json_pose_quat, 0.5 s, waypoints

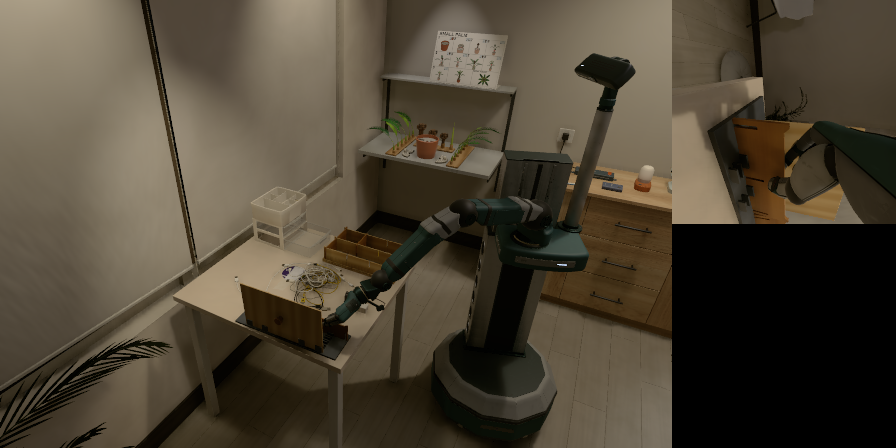R 480 -704 64, -13 -74 -66, 96 -26 11, 2, tips 15 34 124, 16 60 125, 6 43 74. Base. Camera 1644 -453 1151, -85 -16 -51, -18 98 0
{"arm": {"position": [0.480, -0.704, 0.064], "rotation": [0.290, 0.737, 0.533, -0.297], "gripper": 0.002, "thumb": [0.015, 0.034, 0.124], "index": [0.016, 0.060, 0.125], "middle": [0.006, 0.043, 0.074]}, "base": [0.000, 0.000, 0.000]}

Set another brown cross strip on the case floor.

{"arm": {"position": [0.478, -0.704, 0.066], "rotation": [0.294, 0.736, 0.532, -0.298], "gripper": 0.000, "thumb": [0.015, 0.041, 0.124], "index": [0.017, 0.051, 0.126], "middle": [0.006, 0.044, 0.074]}}
